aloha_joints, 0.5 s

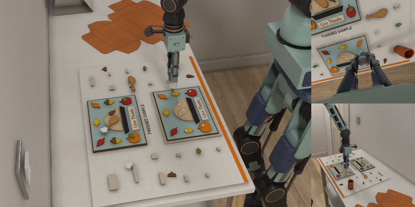R joints -6 36 -23 121 30 28 -39, 425 -95 111, 0 0 -100, -1 -100 0, 30. Torso joints 439. Base. Camera 711 1060 1018, -14 -74 -66, -98 20 -1
[-0.105, 0.630, -0.400, 2.118, 0.515, 0.492, -0.681, 0.22, 0.439, 0.000, 0.000, 0.000]

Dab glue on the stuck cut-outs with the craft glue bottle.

[-0.164, 0.508, -0.519, 2.116, 0.432, 0.624, -0.651, 0.19, 0.439, 0.000, 0.000, 0.000]
